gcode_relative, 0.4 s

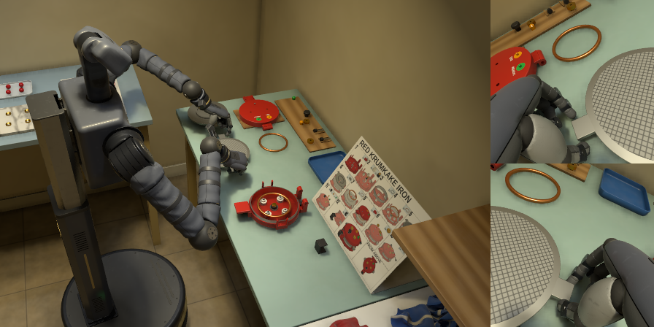R 479 -86 24, 5 26 -96, 98 -21 0, 9, tips 15 30 124, 15 64 125, 7 45 63, -10 43 56, -22 42 51. L 523 124 33, -5 -25 -97, -98 21 0, 20, tips 15 -22 125, 15 -72 125, 6 -43 74, -10 -40 66, -22 -39 60. Base. Camera -171 -1340 1295, 36 66 -66, 89 -46 4

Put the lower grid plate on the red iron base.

T1 G91 G1 X0.0 Y0.0 Z0.0 A0.0 B0.0 C0.0 S0.0
T2 G91 G1 X-1.0 Y-1.5 Z-1.4 A-0.4 B-1.1 C0.5 S20.4
